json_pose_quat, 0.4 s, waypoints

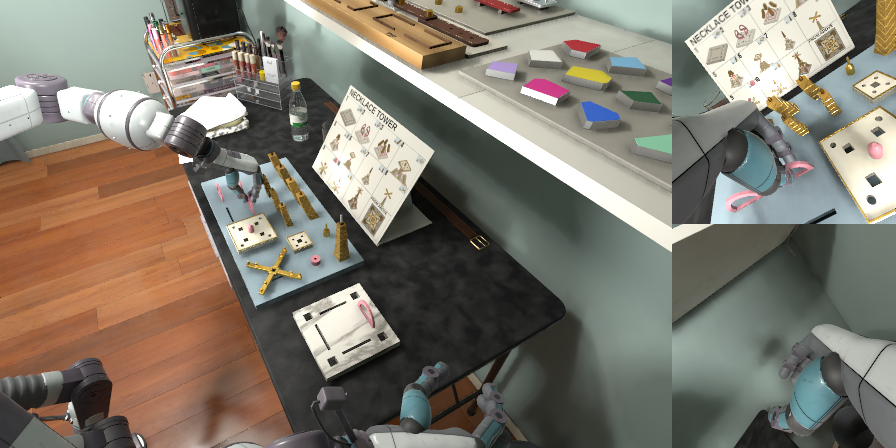R 648 -641 997, 90 31 -30, 32 -95 0, 45, tips 21 26 153, 30 91 154, 6 91 154. L 723 147 795, 0 0 -100, -98 20 0, 0, tips 22 -47 153, 34 -67 155, 9 -68 154. Base. Camera 372 -719 1540, 44 57 -70, 78 -63 -2
{"right": {"position": [0.648, -0.641, 0.997], "rotation": [0.096, -0.797, -0.132, -0.582], "gripper": 0.045, "thumb": [0.021, 0.026, 0.153], "index": [0.030, 0.091, 0.154], "middle": [0.006, 0.091, 0.154]}, "left": {"position": [0.723, 0.147, 0.795], "rotation": [0.002, 0.634, -0.774, -0.001], "gripper": 0.000, "thumb": [0.022, -0.047, 0.153], "index": [0.034, -0.067, 0.155], "middle": [0.009, -0.068, 0.154]}, "base": [0.000, 0.000, 0.000]}

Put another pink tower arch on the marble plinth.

{"right": {"thumb": [0.022, 0.025, 0.153]}, "left": {"position": [0.723, 0.143, 0.834], "rotation": [0.002, 0.630, -0.777, -0.001], "thumb": [0.024, -0.064, 0.148], "index": [0.032, -0.057, 0.151], "middle": [0.008, -0.061, 0.151]}}
